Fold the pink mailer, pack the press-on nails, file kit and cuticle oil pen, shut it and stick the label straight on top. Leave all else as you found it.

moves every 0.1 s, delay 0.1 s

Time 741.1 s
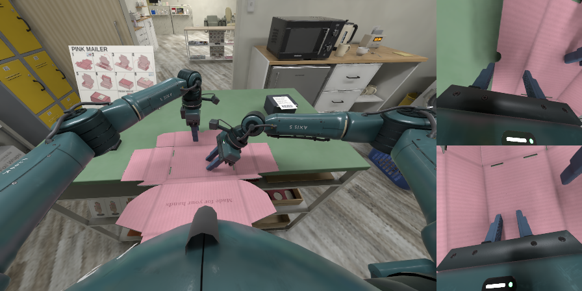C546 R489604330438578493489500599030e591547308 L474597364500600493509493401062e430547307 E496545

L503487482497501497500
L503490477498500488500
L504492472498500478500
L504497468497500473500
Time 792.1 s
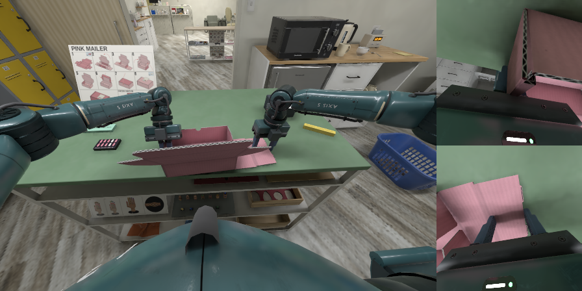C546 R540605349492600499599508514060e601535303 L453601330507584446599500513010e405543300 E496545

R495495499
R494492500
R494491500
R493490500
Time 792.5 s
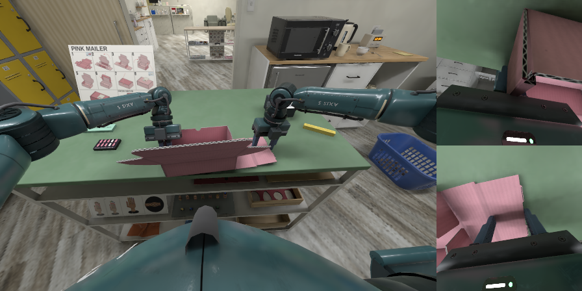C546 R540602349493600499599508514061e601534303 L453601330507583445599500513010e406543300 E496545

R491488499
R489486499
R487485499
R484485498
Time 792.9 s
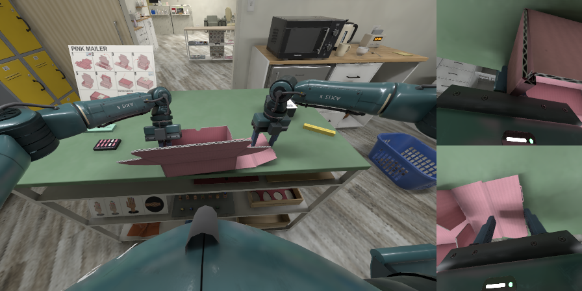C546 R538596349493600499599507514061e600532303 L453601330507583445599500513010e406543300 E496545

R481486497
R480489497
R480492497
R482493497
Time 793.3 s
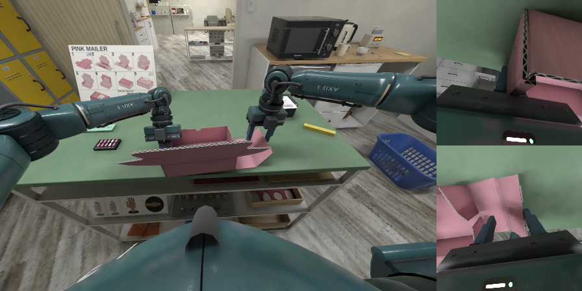C546 R532590348493600499599507515060e597529305 L453601330507584446599500513010e406543300 E496545

R485492498499500504500
R500489500498500514500e518502488
R516487503496500526500
R527493504495500531500
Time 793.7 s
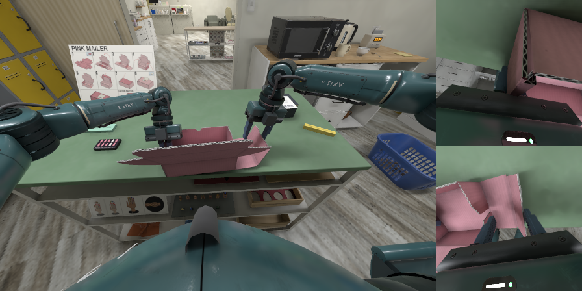C546 R532586347473596496595528514060e603531301 L453601330507583445599500512009e406544300 E496545

R530501505496500530500
R525508505497500523500
R519513504498500516500
R515516503498500514500
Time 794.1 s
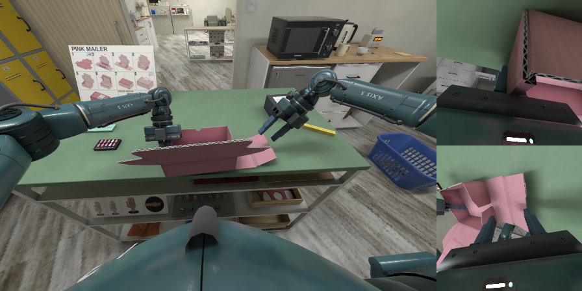C546 R543588349440580491579560512060e614541290 L453601330507583445599500513009e406544300 E496545

R513516502498500513500
R502514501499500508500
R489511499499500503500
R483510498
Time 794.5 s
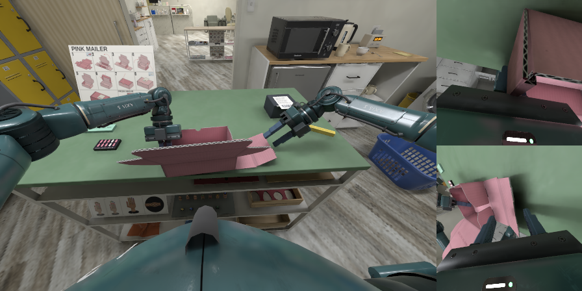C546 R543595349430571490570570510060e615545289 L453601330507583445599500513009e406544300 E496545

R484511498500500501500
R490507499
R497502500500500500500
hold
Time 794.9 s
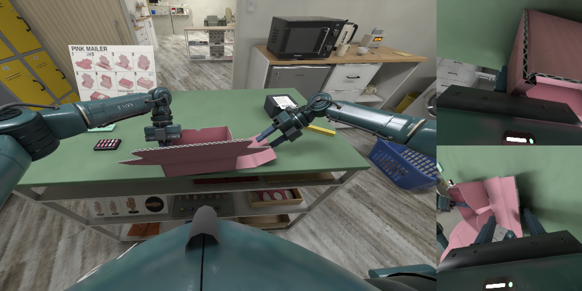C546 R539597348430571490570571511060e614547290 L453601330507583445599500513009e406544300 E496545

hold
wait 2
R500501502
hold
hold
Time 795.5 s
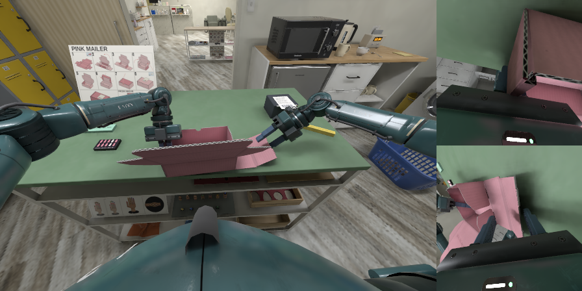C546 R539597349430571490570571511060e614547290 L453601330507583445599500513009e406544300 E496545

hold
R500501501500500500460
R500501501500500500460
R500501501500500500460
R500500500500500500460
R500500500500500500460
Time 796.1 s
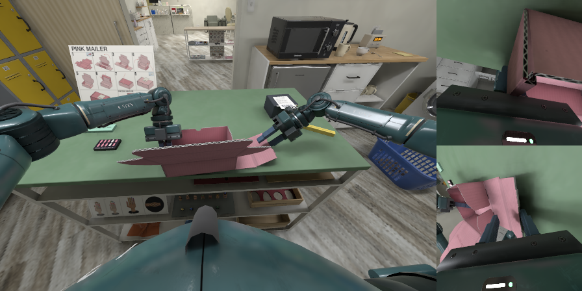C546 R539597349430571490570571511032e614547290 L453601330507583445599500513009e406544300 E496545

hold
hold
hold
hold
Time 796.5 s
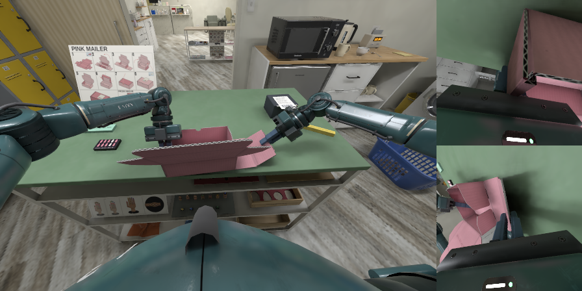C546 R539596349430570490569571510003e614547290 L453601330507583445599500513009e406544300 E496545

hold
R502502501500499499500 L499505496494502500500
hold
hold
hold
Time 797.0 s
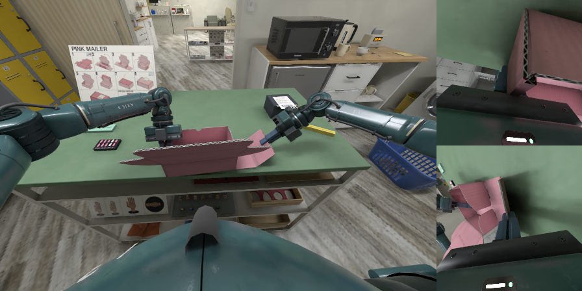C546 R539596349429570490569572509002e614547290 L453601330507584446599500513009e406544300 E496545

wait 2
R499496500502498493500
R494486499503498482500
R489478499504499474500e488469517
R486476499505499473500e480467522
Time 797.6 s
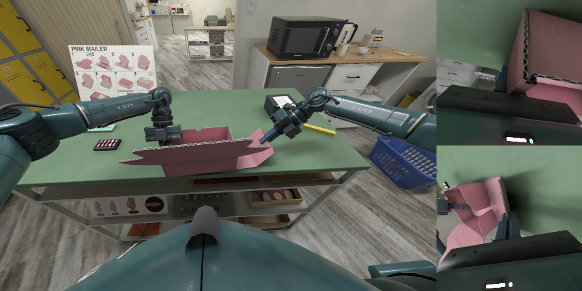C546 R537592348443582492581557511002e611539294 L453601330507583445599500513009e406544300 E496545

R483477499504498474500e473469524
R480480498504498474500
R478481497504499477500
R476480497503499483500
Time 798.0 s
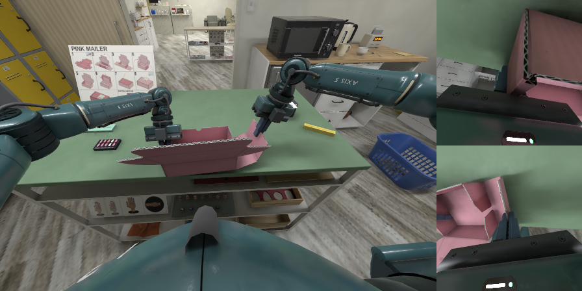C546 R530582347482598497597518514002e597525305 L453601330507583445599500512009e406543300 E496545

R473481497502499490500
R470483496
R475488497501499500500
R488495498
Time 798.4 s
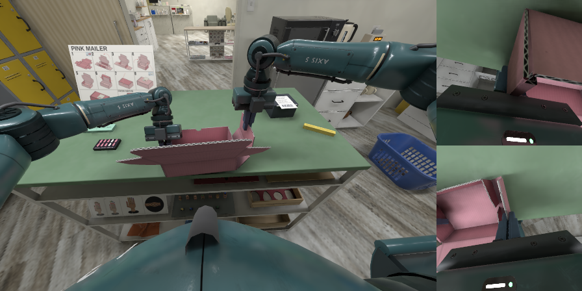C546 R518574346496600499599504514002e585519310 L453601330506584445599500512009e406543300 E496545

R497499500
hold
hold
R499500501501499501540
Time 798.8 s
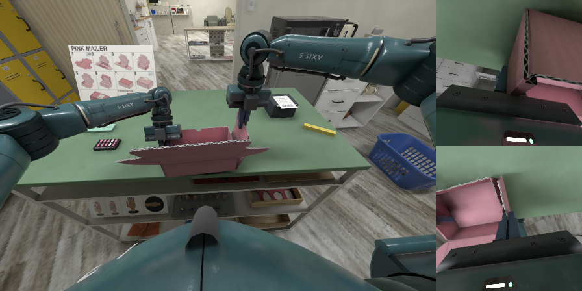C546 R517573345496600499599505514002e585519310 L453601330506584446599500512009e406543300 E496545

R499501501501499501540
R500501501500499501540
R500501501500499500540
R500500501500500500540
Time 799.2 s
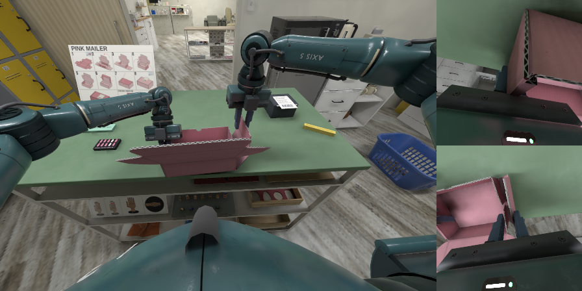C546 R517574345495600499599506515031e585519310 L453601330506583445599500512009e406543300 E496545

R499500500500500500535
hold
hold
hold
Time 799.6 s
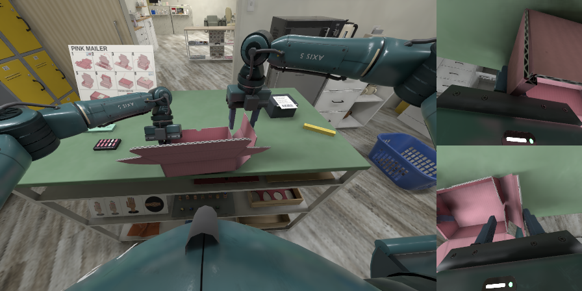C546 R517573345495600499599505515067e585519310 L453601330506583445599500512009e406543300 E496545

hold
R502498501
R504494502500500501500
R509489503499500503500
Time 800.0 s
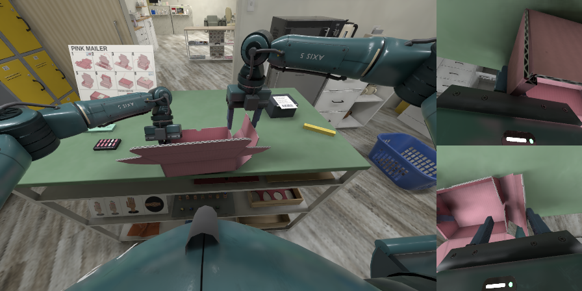C546 R517573345494600499599506515070e586519309 L453601330506583445599500512009e406543300 E496545

R516485503499500504500
R527489504499500504500
R540501507499500504500
R548510508499500504500
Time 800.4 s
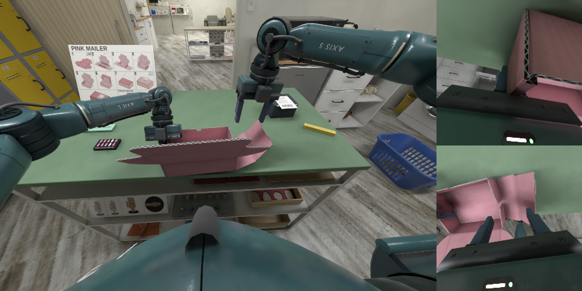C546 R529568347488599498598512515070e596520304 L453601330506583445599500512009e406543300 E496545

R551512508499500504500e533510478
R546517508499500505500
R539527507499500506500
R527538505499500506500
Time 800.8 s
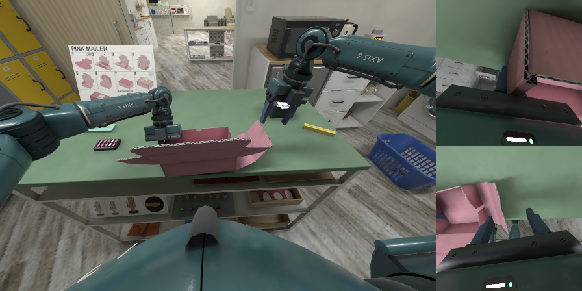C546 R547575350481598497597519515070e609527296 L453601330506583445599500512009e406543300 E496545

R512544502499500507500
R493543500499500508500
R475536497499500508500
R466522496499500507500
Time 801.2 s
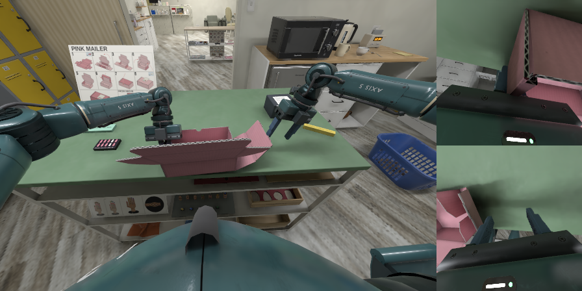C546 R550593350470595495594531514070e611536294 L453601330506583445599500512009e406543300 E496545

R465504495499500505500
R467491495499500505500e491496509 Le505505502
R468486496500500506500
R469486496500500505500
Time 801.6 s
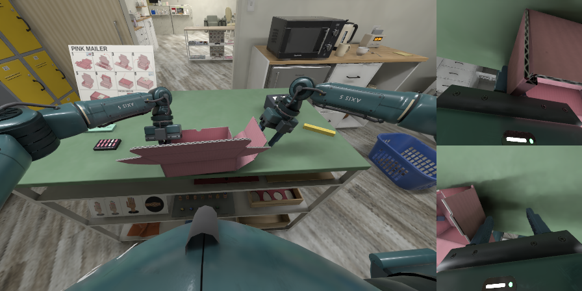C546 R535593348462592494591539514070e607536298 L453601330506583445599500512009e406543300 E496545

R468487496499500503500
R468489496499500503500
R467490496499500505500
R467493496499500506500
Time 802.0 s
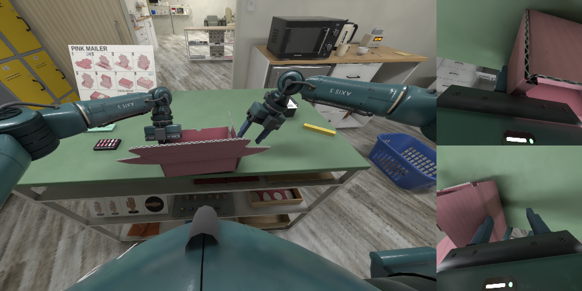C546 R519587346456589493588545513069e602535302 L453601330506583445599500512009e406543300 E496545

R465498496499500506500
R470501496
R485502498
R497502500500500501500
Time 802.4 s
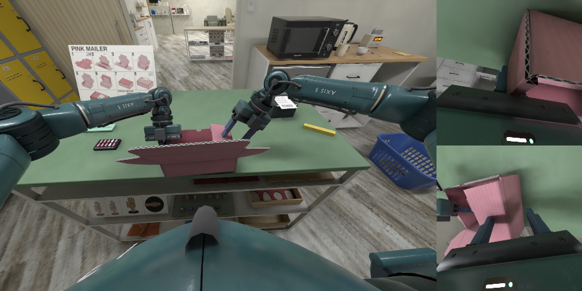C546 R509586344451587493586550513070e597536306 L453601330506584445599500511009e406543300 E496545

hold
hold
hold
hold
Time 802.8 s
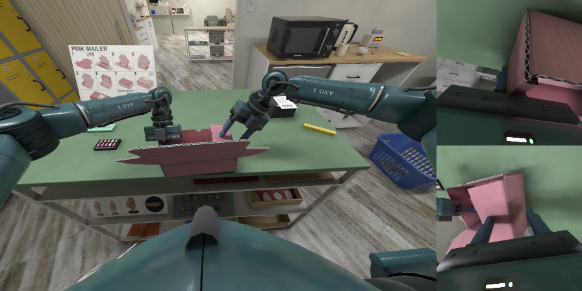C546 R509586344450586493585551513070e597536306 L453601330506584445599500511009e406543300 E496545

R500503500499499498480
R499505498492495491500
R497506496484492483500
R497509494481492478500
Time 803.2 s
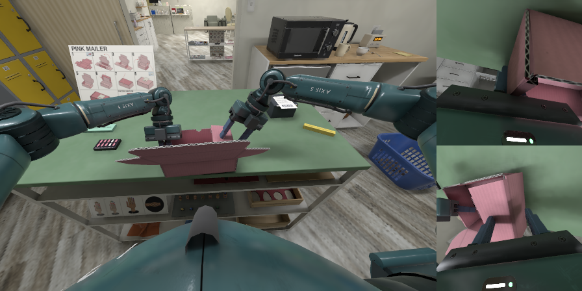C546 R508587344458589483589545513056e589534310 L453601330506584446599500511009e406543300 E496545

R498512492482493477500
R500514491483494477500
R500515491484495478500
R500518492486497481500
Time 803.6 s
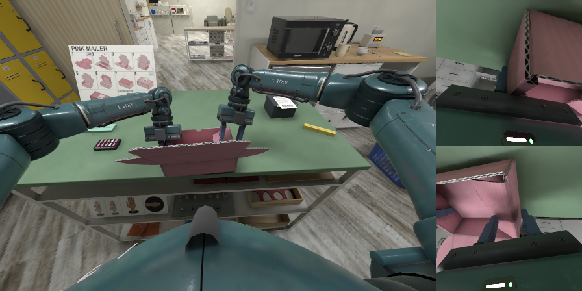C546 R507592339495589454598513514050e567534317 L453601330506584445599500511009e406543300 E496545

R500519494489499484500
R501514497494499490500
hold
hold
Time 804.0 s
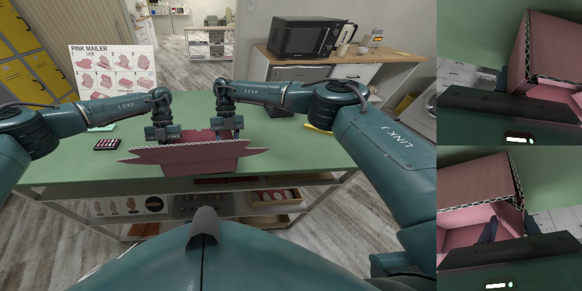C546 R507598338508583445599500515050e556538318 L453601330506583445599500512009e406543300 E496545

hold
R503501501499500500465
R506501501
R508501501
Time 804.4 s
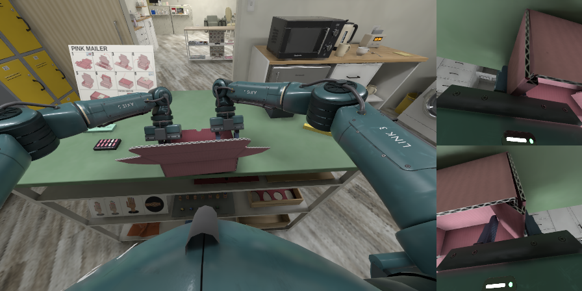C546 R507598338508583444599501515045e557538318 L453601330507583445599500512009e406543300 E496545

R508501502499500499500
R508501502
R506502502
R504504501499500499495
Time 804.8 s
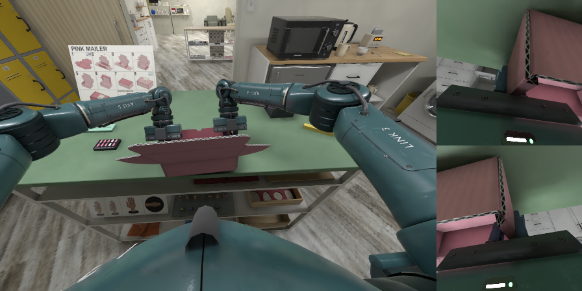C546 R510599338508582444599501515018e559539318 L454601330507583445599499512009e406543300 E496545

R504508501
R503510501
R502513501
R502512501499500499496
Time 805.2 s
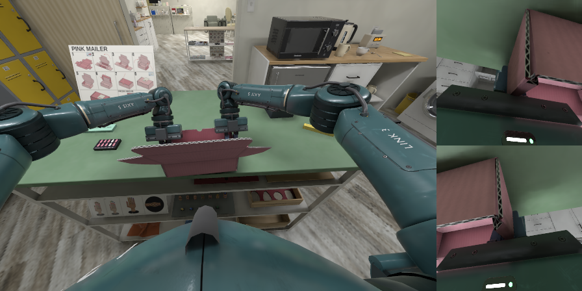C546 R511600338507582444599501514015e559540318 L454601330507584446599500512009e406543301 E496545

R502511501499500499490
R502510501498500499500
R500510500498499499505
R500510500497499499500
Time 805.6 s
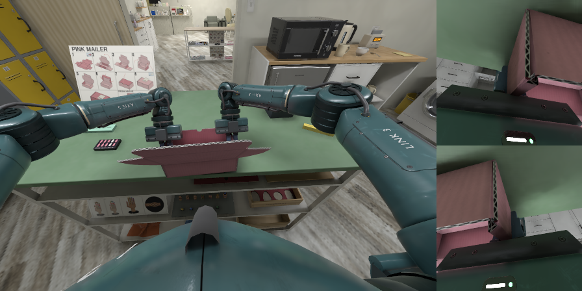C546 R511601339508584446599500514014e559539318 L453601330507584446599500512009e406543301 E496545

hold
hold
R500501501500500500500 L500501501500500500500
hold
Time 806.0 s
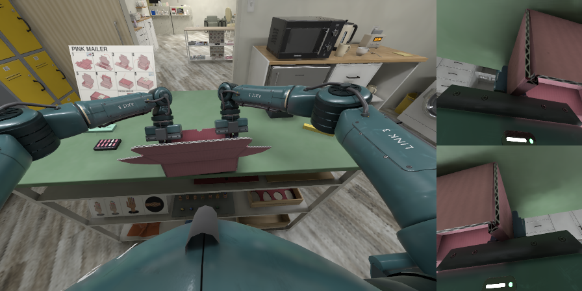C546 R511601339507584447599501514015e560539318 L454601330507584446599500512009e406543300 E496545

hold
L500501500
hold
R499504499497500499500
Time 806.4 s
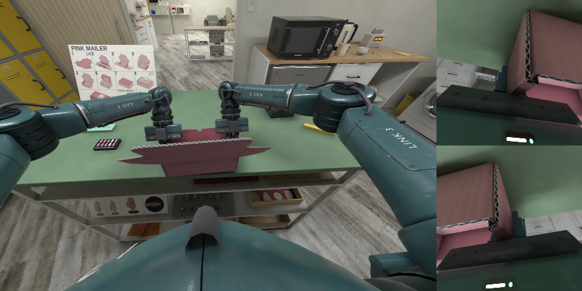C546 R511600339507584446599501514015e560539318 L454601330507584446599499512009e406543300 E496545

R500507497495499499500
R500509496495499499500
R500510497
hold
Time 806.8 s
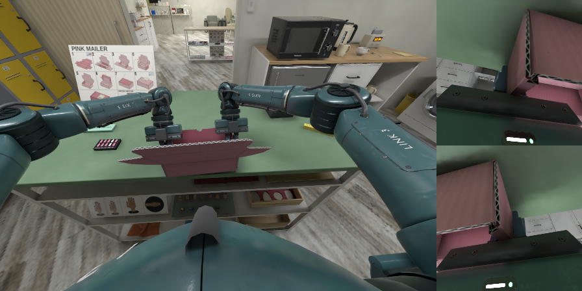C546 R511601338507583444599501514015e559540318 L454601330507584447599500513009e406543300 E496545

hold
R501509498496499498485
hold
hold
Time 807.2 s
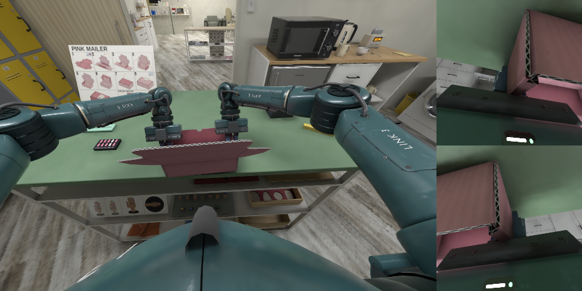C546 R511601339507583444599501514010e559540318 L454601330507584446599500513009e406543300 E496545

R500509497
hold
hold
R500511497496499499507
R500514497
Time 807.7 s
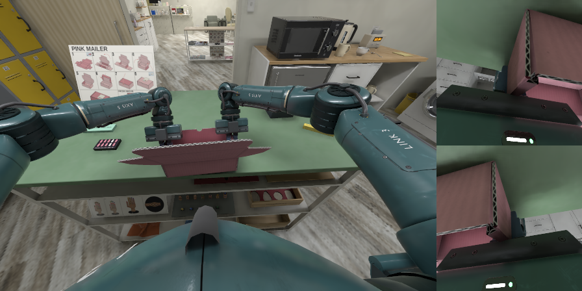C546 R511601339508583445599500514009e559540318 L454601330507584447599500513009e406543300 E496545

R500517497
R500518497495499499507 L500500501
R500518497495499498507
R500517497494499498500
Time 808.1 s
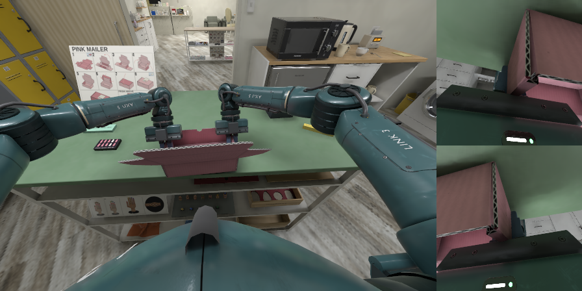C546 R511602339507584446599501514010e560540319 L453601331507585448599500513009e405543301 E496545

hold
hold
hold
R500509498496499499540
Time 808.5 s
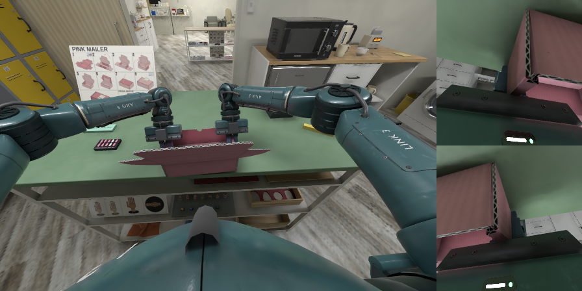C546 R511602339507584446599501514010e560540319 L453601331507585448599500513009e405543301 E496545

R500498500498500499540
R499476503501500499537
R498454509506500500500
R502445516513499502500
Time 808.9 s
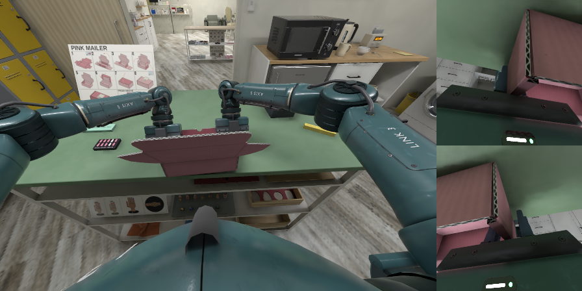C546 R511594340507586450599500514041e562533317 L454601330507584446599500512009e406543300 E496545

R509449519519497504500
R526459510517488507500
R542468499513477510500 L500500499
R549473494511472511500 L500495499
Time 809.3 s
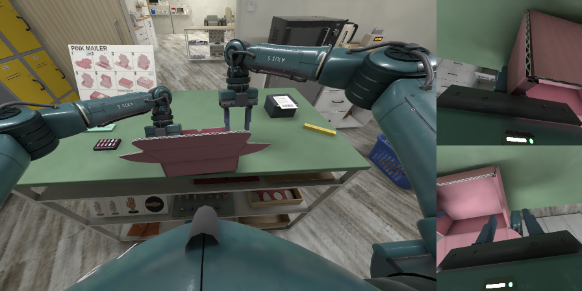C546 R519574345504596473596504527055e579521312 L454601330507584446599499512009e406543300 E496545

R549473493510472511500 L499490498499498500500
R549473493510472511500 L495487494500489500500
R549473493510472511500e549499465 L490489488500478500500
R548472493510471511500 L489493485500473499500
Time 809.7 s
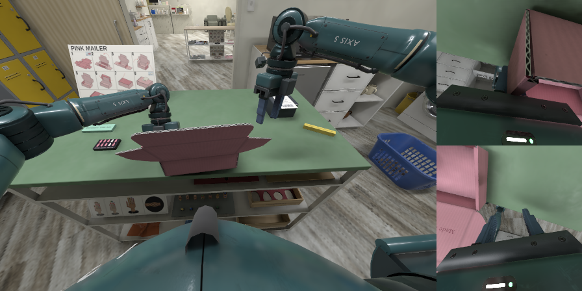C546 R543560342492599491571511570055e603519298 L451596327516584448596500529009e398541296 E496545

R544474493510473510500 L491497486500473499500
R528485496506484505500 L493500488499474499500
L495500490499474499500
R499500500499499500500 L496501492500473499500
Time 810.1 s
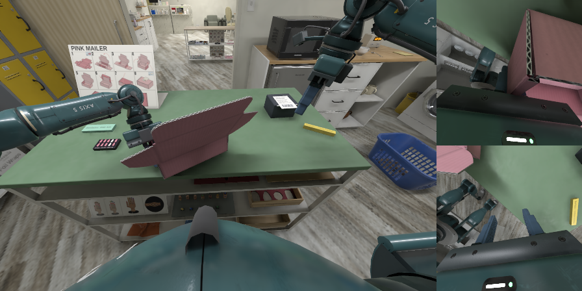C546 R556553340484599498549509586055e613521289 L448595322534583456579500561009e384541284 E496545

R499501500 L498501494500473499500
L500501496500473500500
L501502499500474500500
L501504502500474499500
